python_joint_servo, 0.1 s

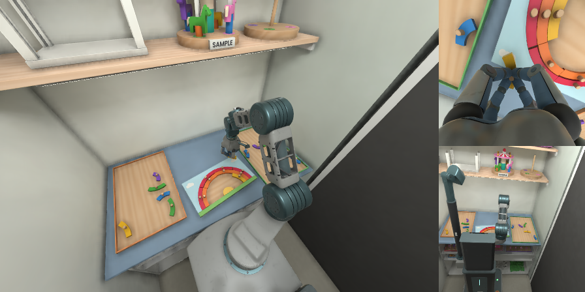R joints 75 -72 31 105 3 39 -83, 511 -193 87, 7 -4 -100, 20 98 -3, 7, tips 0 -12 157, 12 0 157, 0 14 157, -14 0 157. Torso joints 571. Base. Camera 12 128 784, 62 -30 -73, -44 -90 0
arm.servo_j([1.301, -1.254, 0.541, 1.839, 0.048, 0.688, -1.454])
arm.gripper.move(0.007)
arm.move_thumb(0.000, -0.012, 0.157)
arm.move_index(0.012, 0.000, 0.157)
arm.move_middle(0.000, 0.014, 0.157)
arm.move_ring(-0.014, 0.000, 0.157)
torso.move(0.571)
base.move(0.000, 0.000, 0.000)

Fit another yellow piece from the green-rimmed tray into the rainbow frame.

arm.servo_j([1.312, -1.387, 0.460, 1.981, 0.055, 0.643, -1.176])
arm.gripper.move(0.000)
arm.move_thumb(0.000, -0.002, 0.152)
arm.move_index(-0.002, 0.000, 0.149)
arm.move_middle(0.000, -0.001, 0.149)
arm.move_ring(0.000, 0.000, 0.149)
